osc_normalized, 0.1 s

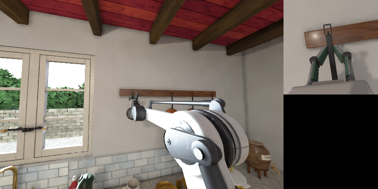R 966 23 1767, 91 -2 42, -2 -100 0, 17. Base. Head -15 -3. Camera 66 177 1749, 96 -26 5, -26 -97 0

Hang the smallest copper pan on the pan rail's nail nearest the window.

[0.052, 0.003, 0.001, 0.000, 0.000, 0.000, 1.00, 0.000, 0.000, 0.000, 0.000, 0.000]
